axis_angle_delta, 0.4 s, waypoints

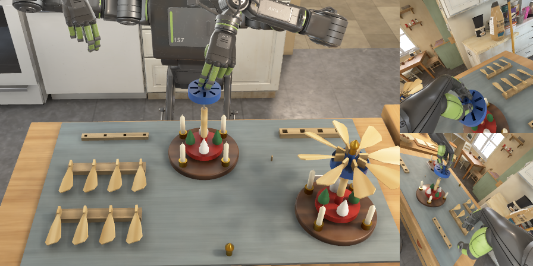R 359 -269 309, 0 1 -100, 87 50 1, 32, tips 15 23 124, 24 70 125, 6 70 125, -10 40 66, -22 40 59. L 474 55 273, 9 -29 -95, -100 -3 -8, 7, tips 14 -36 125, 23 -56 125, 5 -59 126, -10 -43 56, -22 -42 50. Base. Camera 1512 104 1008, -75 -4 -66, -6 100 0

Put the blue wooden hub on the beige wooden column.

right position: 0.0 0.0 0.0; gripper: 3.3; thumb: 0.0 0.0 0.0; index: 0.0 0.1 0.0; middle: 0.0 0.0 0.0; ring: 0.0 0.0 0.0; little: 0.0 0.0 0.0
left position: 0.0 0.0 -3.6; gripper: 0.0; thumb: -0.1 -1.2 -0.4; index: 0.0 0.3 -0.1; middle: 0.0 1.0 -0.5; ring: 0.0 0.1 0.0; little: 0.0 0.0 0.0
base: 0.0 0.0 0.0
